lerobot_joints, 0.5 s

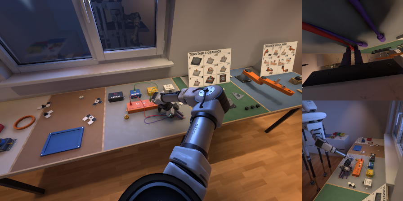R joints 28 99 -128 87 75 -96 -30, 778 -104 775, -1 -77 -64, 100 -1 0, 11. Torso joints 615. Base. Head 10 44. Camera 251 14 1410, 71 12 -69, 17 -98 0
{"j1.pos": 27.6, "j2.pos": 98.6, "j3.pos": -128.0, "j4.pos": 86.8, "j5.pos": 75.1, "j6.pos": -95.8, "j7.pos": -29.6, "grip.pos": 10, "t1.pos": 614.9, "forward.pos": 0.0, "left.pos": 0.0, "turn_left.pos": 0.0, "pan.pos": 9.9, "tilt.pos": 44.0}

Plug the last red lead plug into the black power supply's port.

{"j1.pos": 28.7, "j2.pos": 100.7, "j3.pos": -126.0, "j4.pos": 88.7, "j5.pos": 76.3, "j6.pos": -97.0, "j7.pos": -29.7, "grip.pos": 0, "t1.pos": 615.0, "forward.pos": 0.0, "left.pos": 0.0, "turn_left.pos": 0.0, "pan.pos": 10.1, "tilt.pos": 44.0}
